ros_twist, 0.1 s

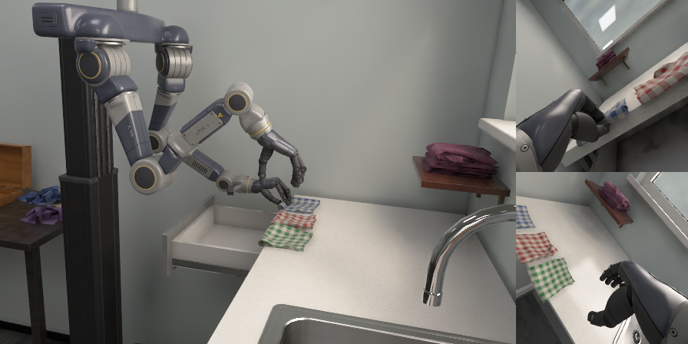R 536 -152 1126, 0 0 -100, 91 42 0, 65, tips 15 7 124, 21 87 126, 4 86 125, -12 87 122, -28 89 109. L 483 281 923, 75 0 -66, -66 0 -75, 0, tips 12 -36 125, 17 -51 125, 3 -51 126, -13 -49 123, -28 -49 109. Base. Camera 749 -1254 1442, -23 94 -25, 97 25 5

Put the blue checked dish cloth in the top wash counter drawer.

right_twist: {linear: {x: 0.000, y: 0.000, z: 0.000}, angular: {x: 0.00, y: 0.00, z: 0.00}}
right_gripper: {position: 0.065}
right_thumb: {thumb_x: 0.000, thumb_y: 0.000, thumb_z: 0.000}
right_index: {index_x: 0.000, index_y: 0.000, index_z: 0.000}
right_middle: {middle_x: 0.000, middle_y: 0.000, middle_z: 0.000}
right_ring: {ring_x: 0.000, ring_y: 0.000, ring_z: 0.000}
right_little: {little_x: 0.000, little_y: 0.000, little_z: 0.000}
left_twist: {linear: {x: 0.000, y: 0.000, z: 0.000}, angular: {x: 0.00, y: 0.00, z: 0.00}}
left_gripper: {position: 0.000}
left_thumb: {thumb_x: 0.000, thumb_y: 0.000, thumb_z: 0.000}
left_index: {index_x: 0.000, index_y: 0.000, index_z: 0.000}
left_middle: {middle_x: 0.000, middle_y: 0.000, middle_z: 0.000}
left_ring: {ring_x: 0.000, ring_y: 0.000, ring_z: 0.000}
left_little: {little_x: 0.000, little_y: 0.000, little_z: 0.000}
cmd_vel: {linear: {x: 0.000, y: 0.000}, angular: {z: 0.00}}
